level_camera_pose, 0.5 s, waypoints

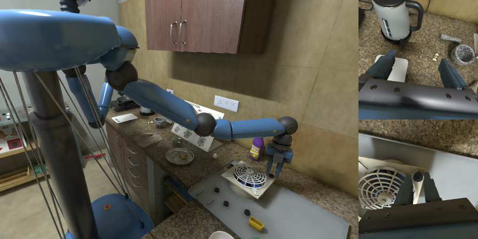R 426 486 591, 0 100 0, 89 0 -45, 25. L -370 369 1318, 53 71 47, 67 0 -75, 94. Base. Camera 1326, 1 39 92, 100 -3 0
R606622398500600500589500455025 L407592579553571547567500425094 B500500500

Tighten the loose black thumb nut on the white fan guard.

R606622398500600500581500559025
